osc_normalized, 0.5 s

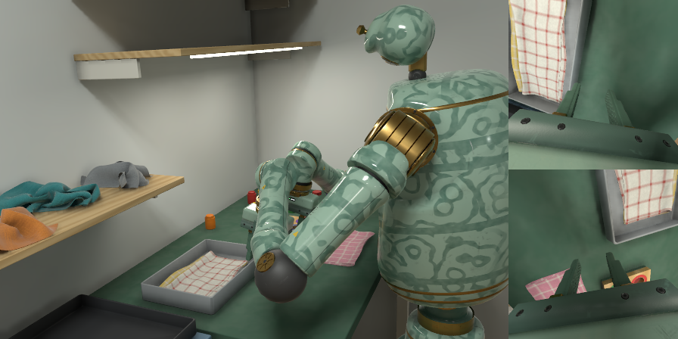R 396 -1 93, 24 0 -97, 97 0 24, 44. L 398 168 92, 24 0 -97, -97 0 -24, 44. Base. Camera -92 1157 579, 43 -87 -24, -90 -43 -5

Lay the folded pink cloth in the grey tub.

[0.000, 0.000, 0.000, 0.000, 0.000, 0.000, 0.20, 0.000, 0.000, 0.000, 0.000, 0.000, 0.000, 0.20, -0.285, -0.545, 0.000]
